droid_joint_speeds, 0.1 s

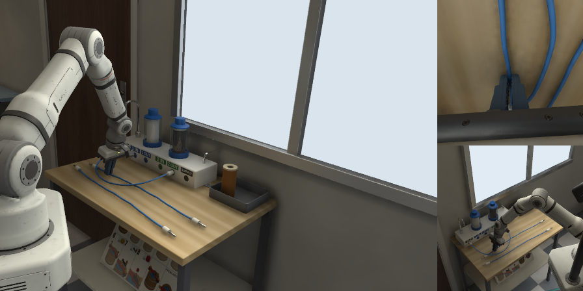R joints -55 51 94 34 30 -94, 356 535 15, -15 28 -95, -86 -51 -1, 5. Torso joints 518. Camera 134 -813 616, 43 84 -33, 90 -43 8

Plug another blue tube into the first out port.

[0.00, 0.01, -0.03, -0.08, 0.04, 0.09, 0.98, 0.000]
